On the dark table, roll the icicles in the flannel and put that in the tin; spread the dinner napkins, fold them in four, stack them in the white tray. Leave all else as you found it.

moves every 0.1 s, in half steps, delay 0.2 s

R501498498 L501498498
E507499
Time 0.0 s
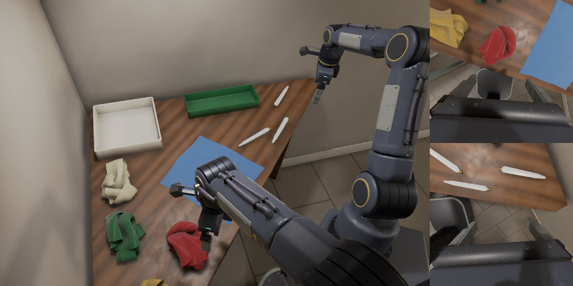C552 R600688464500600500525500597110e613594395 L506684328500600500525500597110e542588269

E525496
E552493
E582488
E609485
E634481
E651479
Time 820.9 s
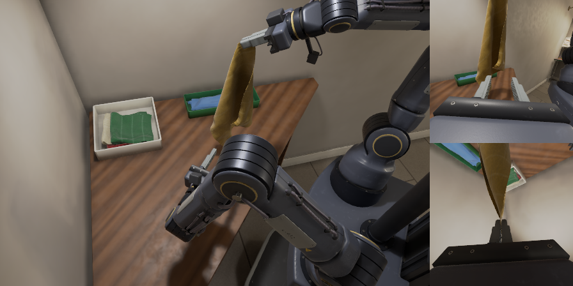C552 R521611420422556528466500406002e645579410 L513674378543500590590499457044e517602318

hold
hold
hold
hold
hold
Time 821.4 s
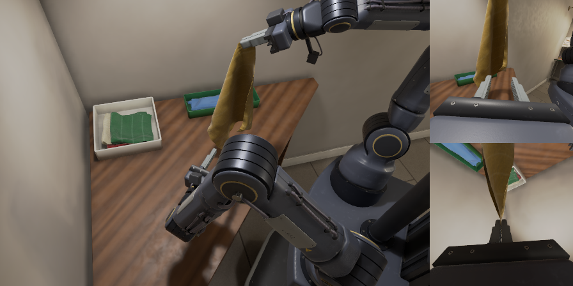C552 R521611420422556528466500406002e645579410 L513674378543500590590499457044e517602318

hold
hold
hold
hold
hold
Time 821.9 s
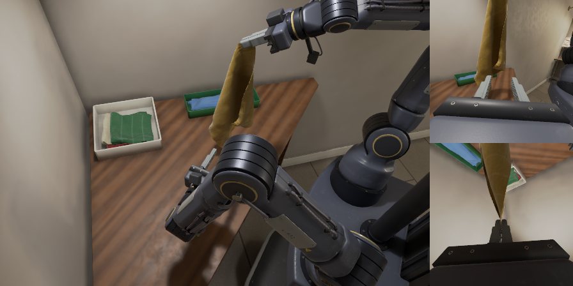C552 R521611420422556528466500406002e645579410 L513674378543500590590499457044e517602318

hold
hold
hold
hold
hold
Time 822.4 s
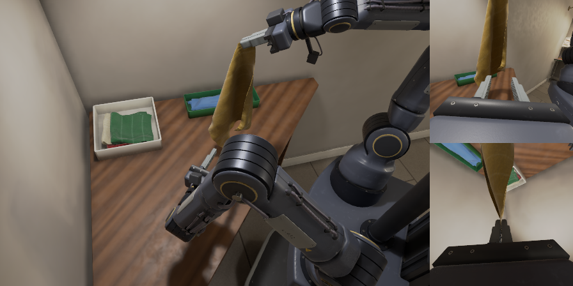C552 R521611420422556528466500406002e645579410 L513674378543500590590499457044e517602318

hold
hold
hold
hold
hold
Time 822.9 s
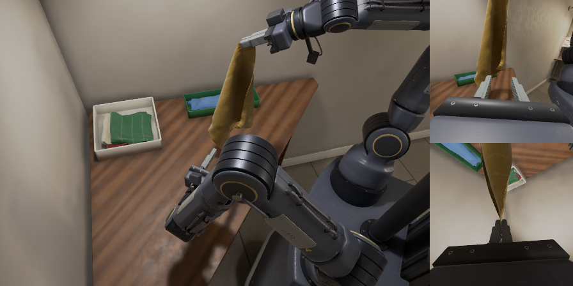C552 R521611420422556528466500406002e645579410 L513674378543500590590499457044e517602318

hold
hold
hold
hold
hold
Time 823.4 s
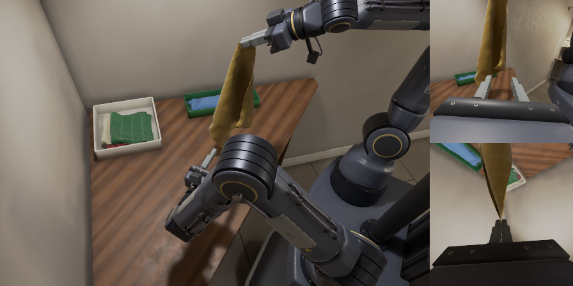C552 R521611420422556528466500406002e645579410 L513674378543500590590499457044e517602318

hold
hold
hold
L503498510499504503500
L503496521496510505500
L504494537493520504500
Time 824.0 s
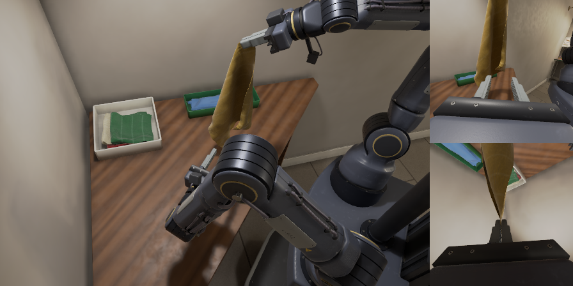C552 R521611420422556528466500406002e645579410 L513674378543500590590499457044e517602318

L505494547491526505500
L505494552490528508500
L507494551490528508500
L510496543492524507500e509514541
L512498534494520506500
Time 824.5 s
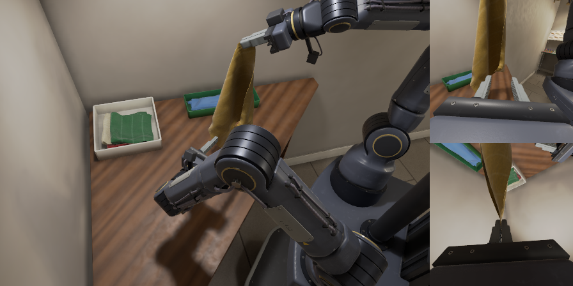C552 R521611420422556528466500406002e645579410 L513673389559508580580500441044e519603325

L518502529494514506500
L523504526494512506500
L527504524494512506500
L528506521496510505500
L527504520497506504500
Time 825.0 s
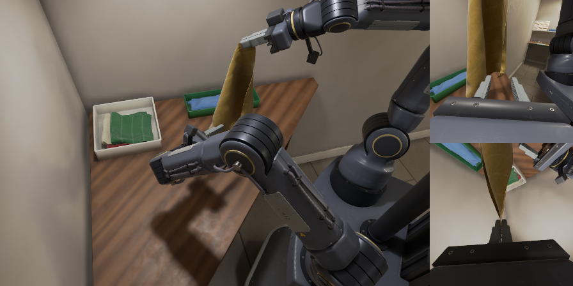C552 R521611420422556528466500406002e645579410 L518673400573518566567500426044e522605334

L522504515
L521504514
L519504515
L519504515e510500515
L517504511
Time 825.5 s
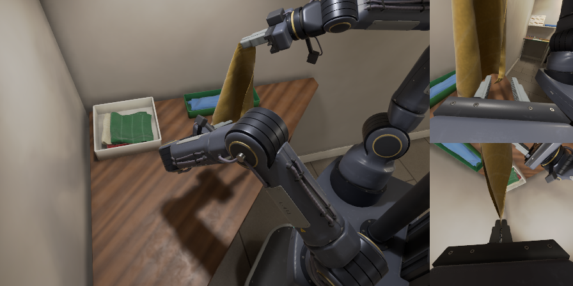C552 R521611420422556528466500406002e645579410 L524675405575521563564500423044e524605337

L510502506
hold
hold
hold
hold
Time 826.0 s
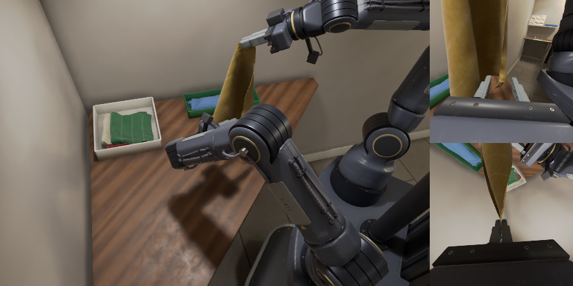C552 R521611420422556528466500406002e645579410 L527676407575521563565500424044e525605339

hold
L501498497
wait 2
L504500503500500500496
L506502506
L506502511
L505500509500500500496
L505500504
L503500501501500502496
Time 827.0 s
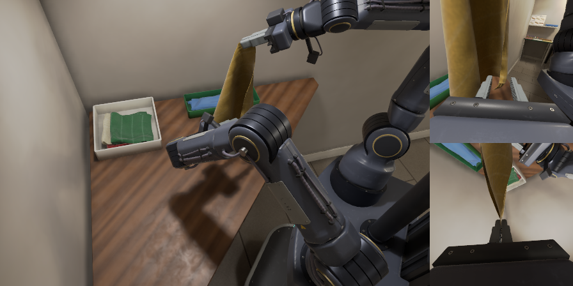C552 R521611420422556528466500406002e645579410 L527676409575521563565500424040e525606340

L502498499
L501498497500500500496
hold
L502498499500500500496
L502498499
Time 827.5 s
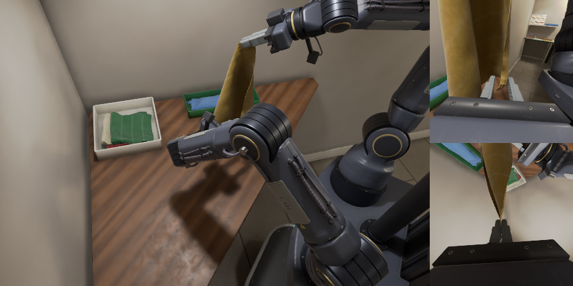C552 R521611420422556528466500406002e645579410 L528676409575521563564500424028e525606340

L502498499500500500496
hold
L501498497500500500496
hold
L501500497500500500496
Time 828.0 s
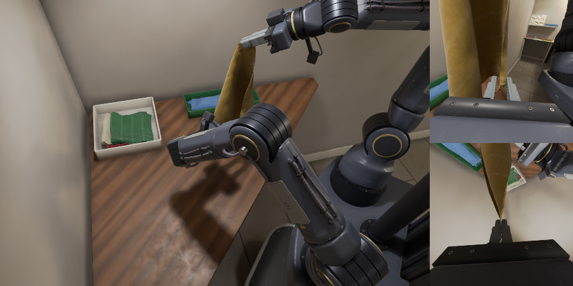C552 R521611420422556528466500406002e645579410 L528676410575521563564500424020e525606340

hold
L502498499500500500497
hold
L502498499501500502497
hold
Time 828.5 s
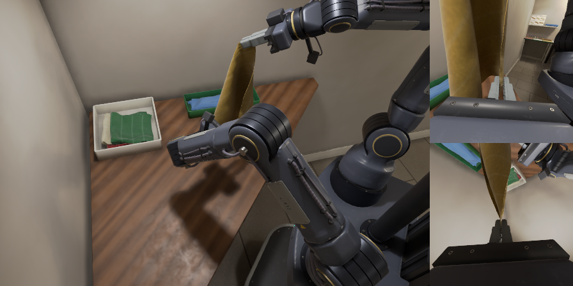C552 R521611420422556528466500406002e645579410 L528676409575521563564499424008e525606340

L501498497500500500497
hold
hold
R504500498496504500500 L498498492498498501505
R505502497490508499500 L496496484497494504500
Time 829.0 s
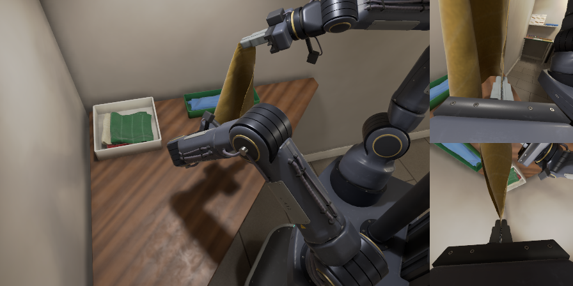C552 R521611420422556528466500406002e645579410 L528676409575521563564500424002e525606340

R509502495482512496500 L493492474494490506500
R511504496475516496500 L488488466492486507500
R514506497472518495500 L486488462490486508500
R514506497472518495500 L486490462490486508500e522468474
R512504498472518495500 L487490464490486508500
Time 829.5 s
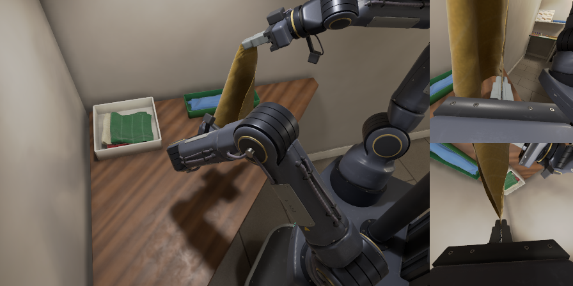C552 R522612420426561527457488410002e644579410 L526675404569526567570499429002e527600335

R512504498472520495500 L486488462491484509500
R513506495472520495500 L486486462491484509500
R513508495472518495500 L488486461490486508500
R514508497472518495500 L489486463490486508500
R514508497472520495500 L489484463490486508500
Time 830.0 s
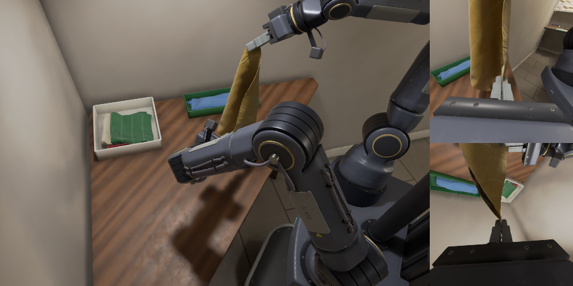C552 R526614419434572521440467427002e642579411 L521672393555538574581499441002e535590324

R516508496476522493500 L489482463487492509500
R516510496476522490500 L491480462485496510500e532476476
R515510494476522490500 L492478461485498510500
R516510496478522489500 L493478463482500510500
R515512494477522487500 L493476463482500510500
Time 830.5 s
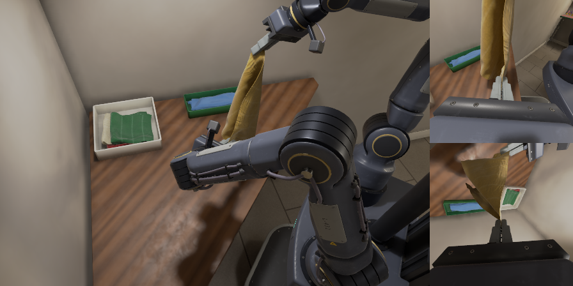C552 R529617418442580515426457448002e641579411 L518667384545550574585500448002e542583317

R515512494475522488500 L493476463483498511500
R516512496476522490500 L493474463483498511500
R518512495478522489500 L494474464484498509500
R518514495477522487500 L494472464482498510500
R515514494477522487500 L495472466482500510500
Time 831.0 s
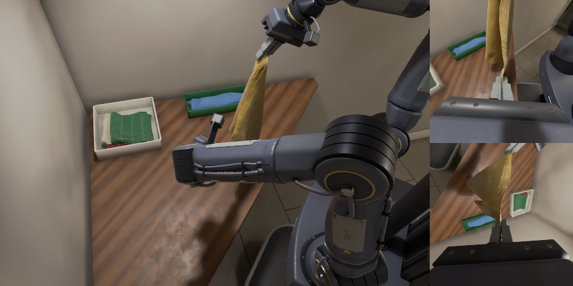C552 R533620417454588507413456475002e638579413 L516661374539565565586500449002e551578307

R517512493478524489500 L496468468482500510500
R518512495482524487500 L496468472482500510500
R519514494486526483500 L499464473482500512500e526494477
R519516494488526482500 L498460476480500513500
R521514493490526482500 L500456479479500512500
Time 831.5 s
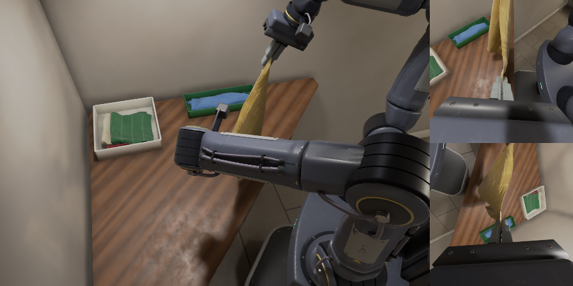C552 R537624416465594497406465504002e636579414 L514653365531578554586500450002e558576298

R521514493489526481500 L501456481479500512500
R519514492489526481500 L501456481479500512500
R519516492489528481500 L501454481479500512500
R519514492490526482500 L502458483481500511500
R519514492489524483500 L502460483482500510500
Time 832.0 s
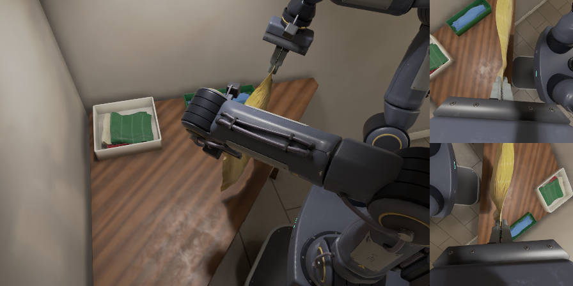C552 R543629414483598493407486533002e631579416 L513640359520591535587500450002e564575292

R515510494491518487500 L501468486486500508500
R510506497495512491500 L501478490489500506500
R506502499 L503488496
R504500498499502498500 L502496499
hold
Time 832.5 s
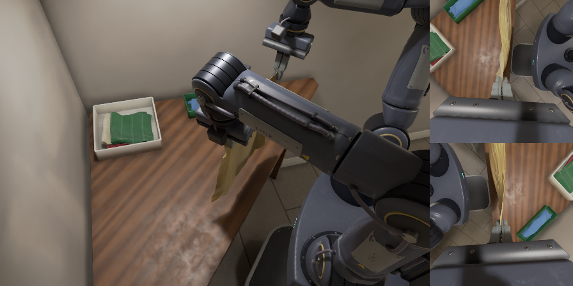C552 R546632413493599488413500550002e628579417 L513632355513597523587500450002e565575292

hold
hold
hold
hold
hold
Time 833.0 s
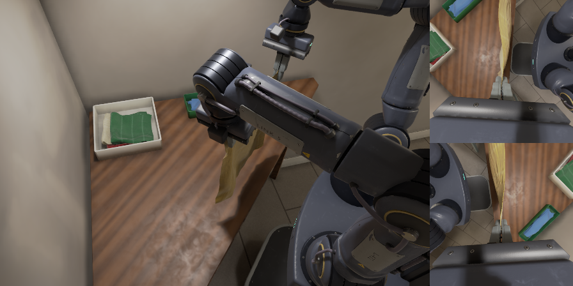C552 R546632413494599488413501550002e628579417 L513632356513597522587500450002e565575292

L504500498
hold
hold
hold
hold
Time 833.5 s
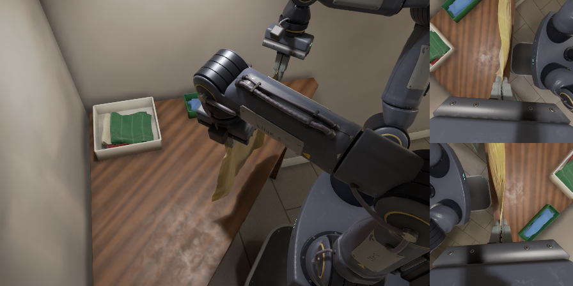C552 R546632413493599488413500550002e628579417 L513632355513597522587500450002e565575291

hold
hold
hold
R516502491 L516502491
R533506482 L532506480498500501500
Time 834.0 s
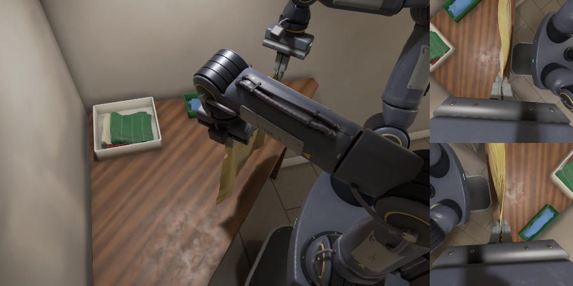C552 R546632413493599488413500550002e628579417 L513632355513597523587500450002e565575291

R553510469 L552510467
R569516460 L568516458496500502500
R573524458 L571524454496500502500
R569536460 L567536459496500502500e457550400
R553558471 L551558468
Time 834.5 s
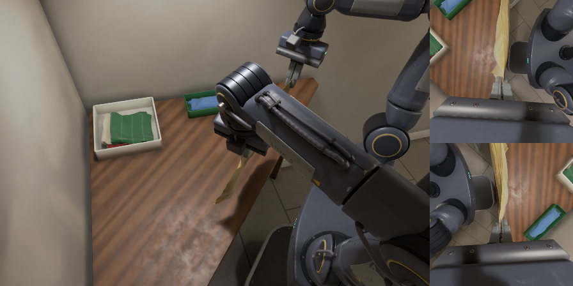C552 R557635407493599488413500550002e639579412 L524635349512597521587500450002e563578274

R537578480 L536578478
R520590491 L521590488
R508594498 L507594496
R502596499 L502596499
R502594499 L502594499
